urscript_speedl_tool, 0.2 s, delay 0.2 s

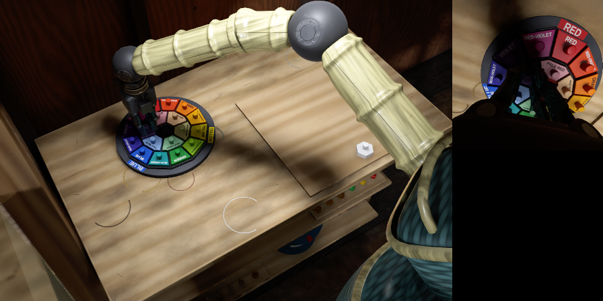R -264 1129 910, 0 100 0, 85 0 53, 22. Base. Camera 1188, -3 81 58, 100 4 0

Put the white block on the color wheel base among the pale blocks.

speedl(in_tool([-0.124, 0.150, -0.038, 0.00, 0.00, 0.00]), a=5)
rq_move(190)
set_base([0.000, 0.000, 0.00])
